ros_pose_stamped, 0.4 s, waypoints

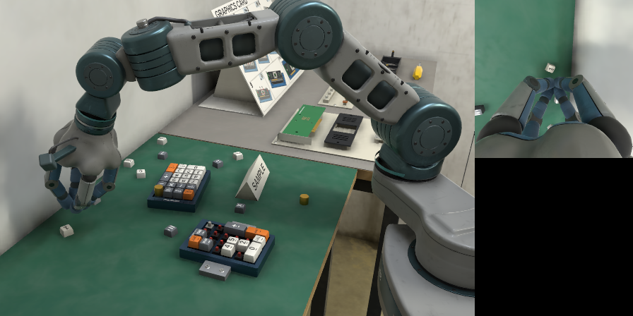R 682 -108 59, 33 -12 -94, 33 -91 23, 2, tips 0 -10 159, 12 0 159, 0 11 159, -12 0 159. Base. Camera 405 638 530, 0 -89 -46, -100 -1 1
pose: {position: {x: 0.6818, y: -0.1082, z: 0.0592}, orientation: {x: 0.967, y: 0.186, z: 0.151, w: 0.092}}
gripper: {position: 0.0021}
thumb: {thumb_x: 0.0000, thumb_y: -0.0098, thumb_z: 0.1591}
index: {index_x: 0.0121, index_y: 0.0000, index_z: 0.1592}
middle: {middle_x: 0.0000, middle_y: 0.0113, middle_z: 0.1588}
ring: {ring_x: -0.0124, ring_y: 0.0000, ring_z: 0.1590}
base: {forward: 0.0000, left: 0.0000, turn_left: 0.000}

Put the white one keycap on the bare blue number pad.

pose: {position: {x: 0.6919, y: -0.1116, z: 0.0511}, orientation: {x: 0.958, y: 0.205, z: 0.167, w: 0.110}}
gripper: {position: 0.0005}
thumb: {thumb_x: 0.0000, thumb_y: -0.0028, thumb_z: 0.1561}
index: {index_x: 0.0029, index_y: 0.0000, index_z: 0.1551}
middle: {middle_x: 0.0000, middle_y: 0.0036, middle_z: 0.1548}
ring: {ring_x: -0.0041, ring_y: 0.0000, ring_z: 0.1550}
base: {forward: 0.0001, left: 0.0000, turn_left: 0.000}
